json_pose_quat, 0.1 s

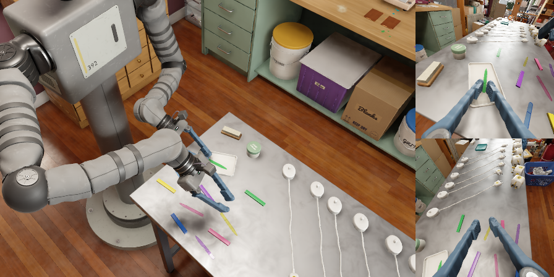R 632 -91 124, 68 15 -72, 22 -98 0, 22. L 450 53 25, 86 14 -50, 16 -99 -1, 8. Camera 873 -501 1072, -36 48 -80, 80 60 0
{"right": {"position": [0.632, -0.091, 0.124], "rotation": [0.042, -0.921, -0.100, -0.375], "gripper": 0.022}, "left": {"position": [0.450, 0.053, 0.025], "rotation": [0.041, -0.863, -0.066, -0.499], "gripper": 0.008}}

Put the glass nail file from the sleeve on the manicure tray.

{"right": {"position": [0.628, -0.099, 0.129], "rotation": [0.044, -0.918, -0.109, -0.380]}, "left": {"rotation": [0.042, -0.863, -0.067, -0.500], "gripper": 0.007}}
